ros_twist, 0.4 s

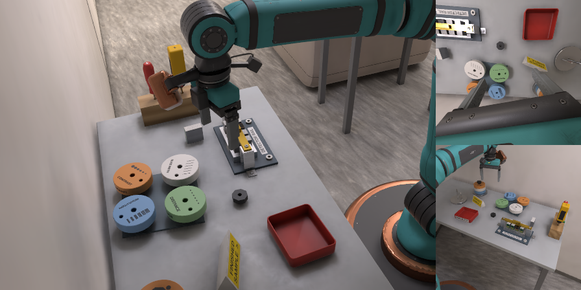R 649 -206 1105, 0 1 -100, 5 100 1, 96. Camera 1033 424 1672, -40 -66 -63, -81 57 -9

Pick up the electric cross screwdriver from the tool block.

twist: {linear: {x: -0.087, y: -0.254, z: 0.037}, angular: {x: 0.00, y: 0.00, z: -0.17}}
gripper: {position: 0.088}
